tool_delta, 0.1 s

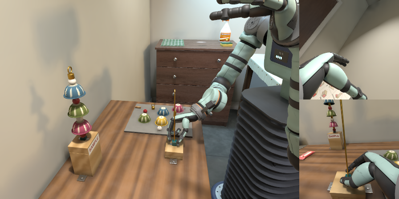R 80 428 544, -31 65 -69, -91 0 41, 7, tips 13 25 105, 13 54 106, 6 35 61. L 99 8 305, -98 -1 20, 19 34 92, 81, tips 13 10 103, 18 -89 104, 3 -90 105. Base. Camera 483, -1 45 89, 100 1 0

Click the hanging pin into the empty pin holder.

R500500497506497494501t500500500i500500500m500500501 L500500500500500500500t500500500m500500500 B500500500
